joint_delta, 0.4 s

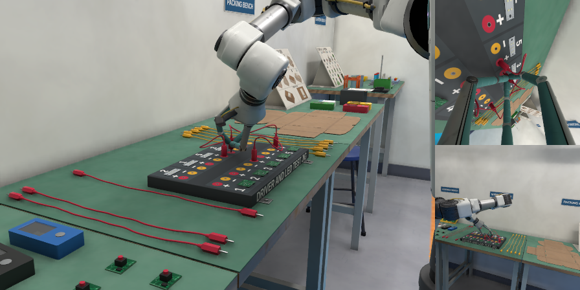R joints 117 45 -122 130 -125 102 -44, 501 -306 856, 47 -57 -67, 43 -52 74, 2, tips 0 -3 197, 9 4 198, -9 3 198. Torso joints 253. Base. Camera 96 605 1102, 43 -87 -25, -90 -44 1

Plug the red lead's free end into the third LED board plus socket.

R494498498498495498504498t500507498i484492494m516493494 B500500500
